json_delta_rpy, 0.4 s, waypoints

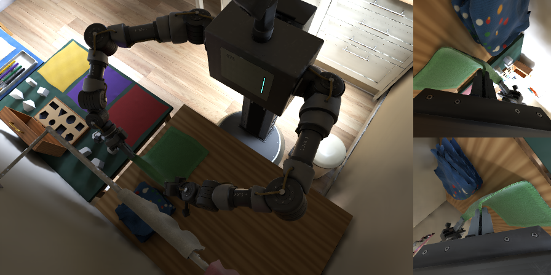R 599 -259 944, 14 70 -70, -55 -53 -64, 3. L 603 -44 945, 14 -70 -70, 54 -54 65, 3. Base. Camera 618 267 1949, -25 -28 -93, -60 79 -8

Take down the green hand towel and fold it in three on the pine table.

{"right": {"position": {"x": -55.9, "y": -0.5, "z": -93.2}, "rotation": {"roll": -0.8, "pitch": -9.5, "yaw": 0.2}, "grip": 0.00}, "left": {"position": {"x": -55.8, "y": -0.4, "z": -94.0}, "rotation": {"roll": 0.7, "pitch": -9.5, "yaw": -0.3}, "grip": 0.02}}
